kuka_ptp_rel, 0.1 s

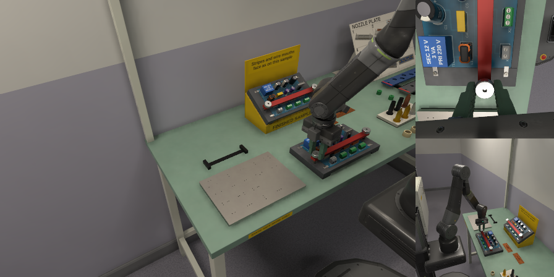R joints -30 30 118 0 33 114, 372 102 57, -1 -1 -100, -100 -9 1, 27. Torso joints 506. Base. Camera -99 714 693, 72 -33 -61, -48 -88 -8

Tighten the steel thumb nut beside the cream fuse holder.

PTP_REL {A1 -0.16, A2 -0.26, A3 0.29, A4 -0.42, A5 -0.35, A6 1.43}
GRIP(0.0)
